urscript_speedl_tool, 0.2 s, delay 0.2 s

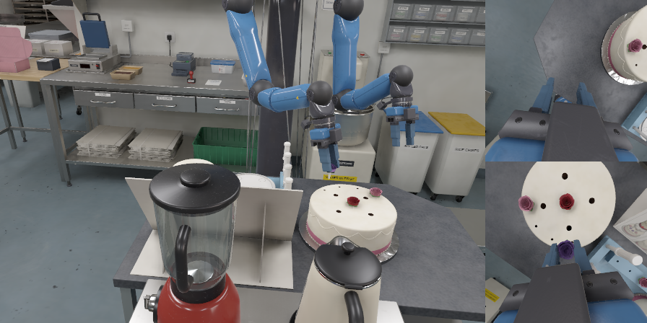R 287 505 1011, 22 94 -25, -74 0 -68, 30. L 567 485 1165, 11 93 -34, -96 0 -29, 46. Base. Camera 696, 1 44 90, 100 -3 0

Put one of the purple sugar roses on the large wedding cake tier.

speedl(in_tool([0.092, -0.151, 0.081, 0.00, 0.00, 0.00]), a=5) # right
rq_move(201) # right
speedl(in_tool([0.000, 0.000, 0.000, 0.00, 0.00, 0.00]), a=5) # left
rq_move(129) # left
set_base([0.000, 0.000, 0.00])
